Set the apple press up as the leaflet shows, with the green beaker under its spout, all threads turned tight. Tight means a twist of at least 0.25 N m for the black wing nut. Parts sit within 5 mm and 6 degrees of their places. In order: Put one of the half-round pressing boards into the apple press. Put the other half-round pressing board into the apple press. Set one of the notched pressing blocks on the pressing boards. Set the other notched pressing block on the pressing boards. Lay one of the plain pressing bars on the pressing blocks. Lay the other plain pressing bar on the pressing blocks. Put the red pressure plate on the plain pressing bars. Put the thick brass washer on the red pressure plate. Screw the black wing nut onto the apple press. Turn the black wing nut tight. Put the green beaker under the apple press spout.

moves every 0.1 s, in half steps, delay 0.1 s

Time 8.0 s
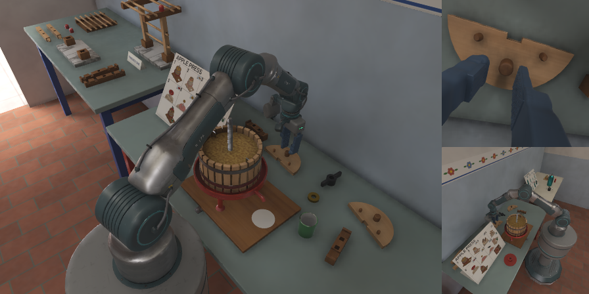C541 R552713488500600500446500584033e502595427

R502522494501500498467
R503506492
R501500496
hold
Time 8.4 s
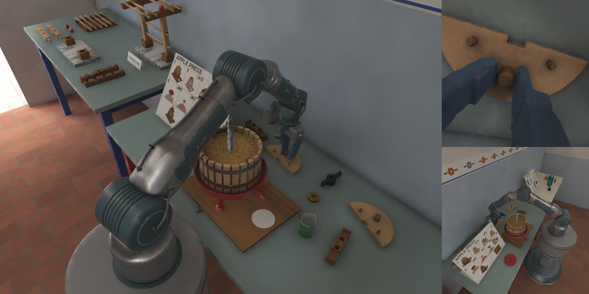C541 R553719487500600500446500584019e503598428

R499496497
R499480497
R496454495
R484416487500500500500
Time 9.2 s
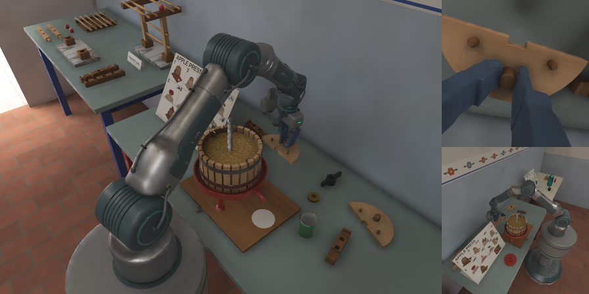C541 R548699483500600500445500584018e497582421

R447384460498496503500
R448384460498496503500
R448386459498496503500
R440394453500496503500
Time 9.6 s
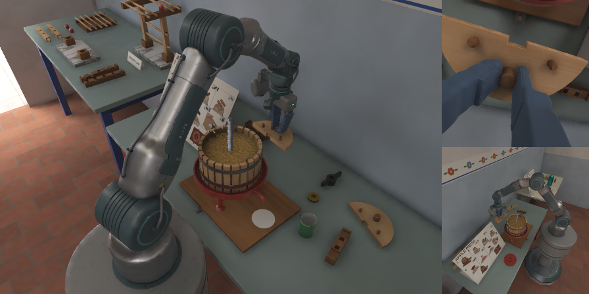C541 R536674475499600500443500582018e484562407

R429406447499496504500
R417434438498494503500
R411464432498494503500
R413490432498494506500
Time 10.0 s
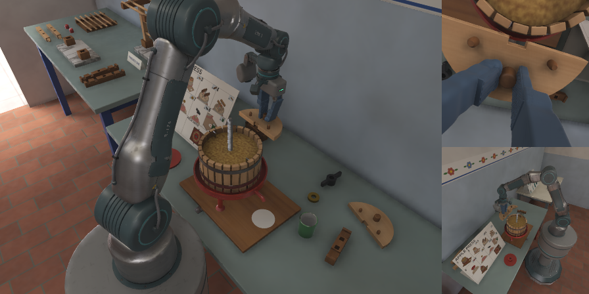C541 R521658464498600500440499580018e471550394

R422504440498496506500
R442514454497498508500
R458516469
R478508483498500506500
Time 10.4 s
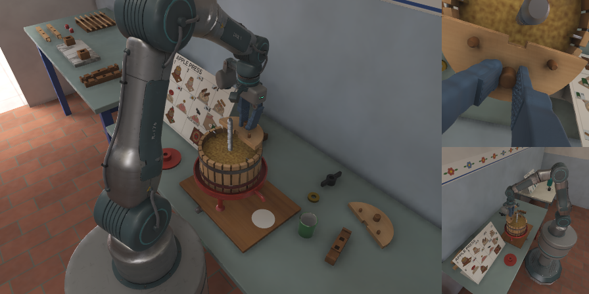C541 R507660454494600499438498579018e466546387

hold
R498498496
hold
hold
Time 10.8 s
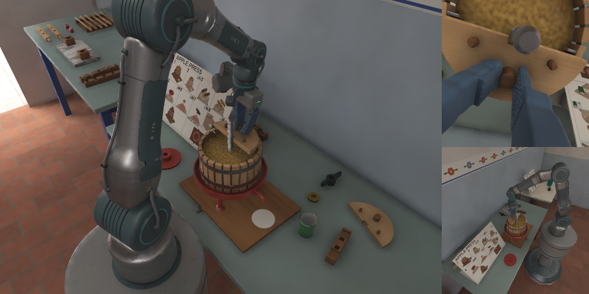C541 R506661452492600498438497579018e466546387

hold
R500496497
R498494496
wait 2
R500496497
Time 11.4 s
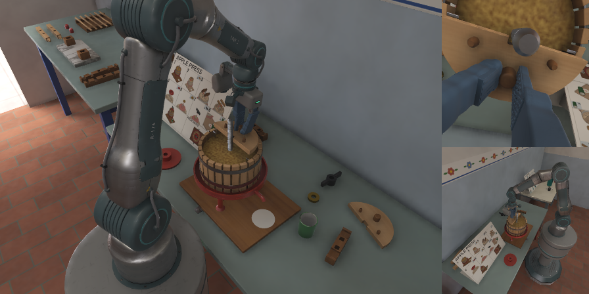C541 R505660452492600498438497579018e465546387

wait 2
R500504497501498498500
R500512497
R500514497500498497500
R501510498
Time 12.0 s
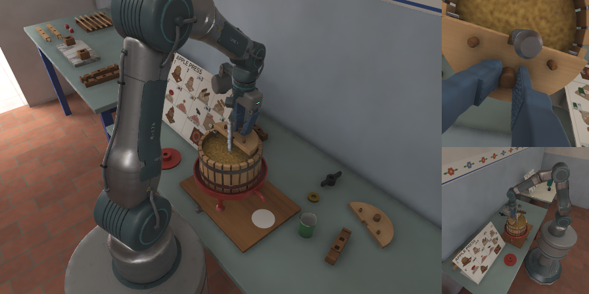C541 R505662452493600498438497578018e466546387

R501506498
R503504500
R503506500503500500500
R500508500504500495500
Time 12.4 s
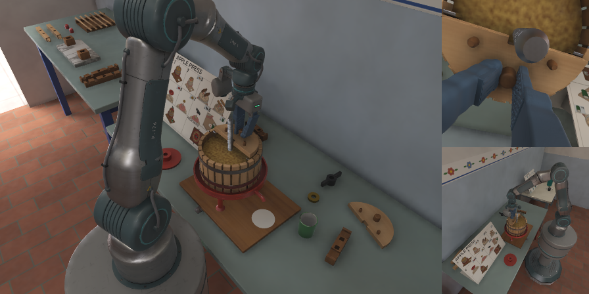C541 R506664452494600498437498578018e466546388

R498512496506500492500
R497516497506500492500
R498516496504500495500
R498512496503500497500
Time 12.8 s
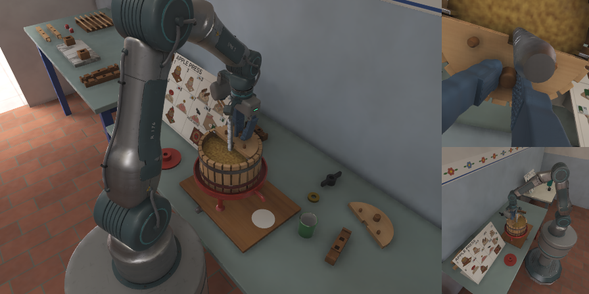C541 R506667452498600501437498578018e465546388

R498504496
hold
hold
hold
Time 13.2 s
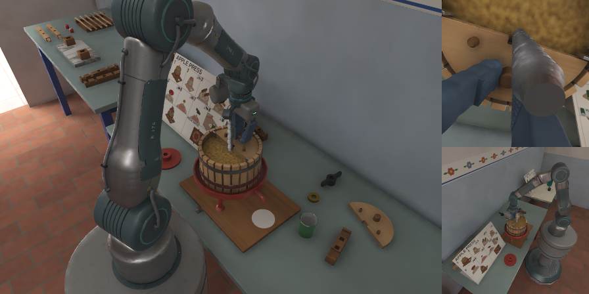C541 R505669452499600502437498578018e465546388

R500498497500500500512
hold
hold
hold
R498496499
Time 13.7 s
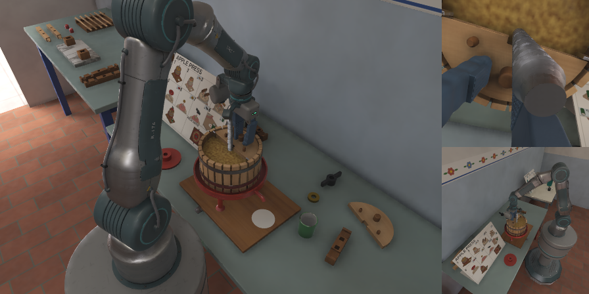C541 R506669452499600502437498578030e465546388

R496494502
R496484502
R497470500
R505458497
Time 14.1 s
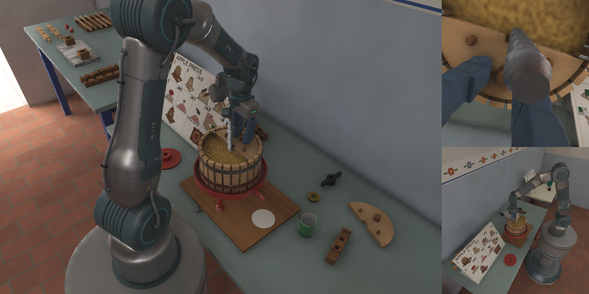C541 R505667453499600502437498578030e465546387

R518454491500502500500
R545462480500504500500
R578480468500506500500
R601500460500508500500
